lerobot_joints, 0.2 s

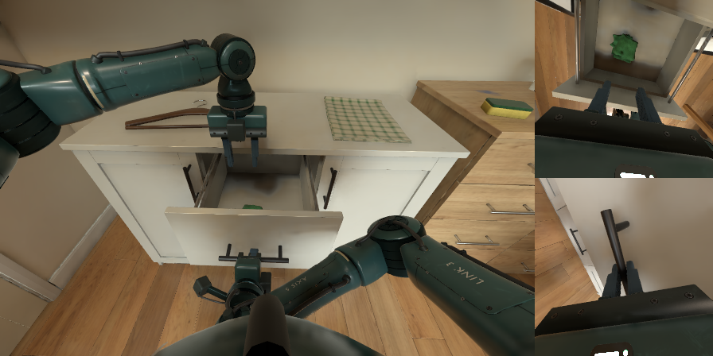R joints 59 3 -112 111 -1 -111 22, 372 33 671, 86 -4 -50, 50 -2 86, 12. L joints 101 19 -90 81 100 -94 61, 500 56 869, 0 0 -100, -2 -100 0, 45. Torso joints 220. Base. Head 0 41. Camera 113 0 1156, 75 0 -66, 0 -100 0
{"right_j1.pos": 58.6, "right_j2.pos": 3.5, "right_j3.pos": -111.6, "right_j4.pos": 111.5, "right_j5.pos": -1.5, "right_j6.pos": -110.9, "right_j7.pos": 22.0, "right_grip.pos": 11, "left_j1.pos": 100.6, "left_j2.pos": 19.4, "left_j3.pos": -90.4, "left_j4.pos": 81.5, "left_j5.pos": 99.5, "left_j6.pos": -94.3, "left_j7.pos": 61.2, "left_grip.pos": 40, "t1.pos": 220.1, "forward.pos": 0.0, "left.pos": 0.0, "turn_left.pos": 0.0, "pan.pos": 0.0, "tilt.pos": 41.3}

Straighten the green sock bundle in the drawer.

{"right_j1.pos": 58.6, "right_j2.pos": 3.5, "right_j3.pos": -111.6, "right_j4.pos": 111.4, "right_j5.pos": -1.5, "right_j6.pos": -110.9, "right_j7.pos": 22.0, "right_grip.pos": 0, "left_j1.pos": 99.2, "left_j2.pos": 19.4, "left_j3.pos": -91.0, "left_j4.pos": 79.0, "left_j5.pos": 98.3, "left_j6.pos": -93.4, "left_j7.pos": 58.5, "left_grip.pos": 38, "t1.pos": 220.0, "forward.pos": 0.0, "left.pos": 0.0, "turn_left.pos": 0.0, "pan.pos": 0.0, "tilt.pos": 41.3}
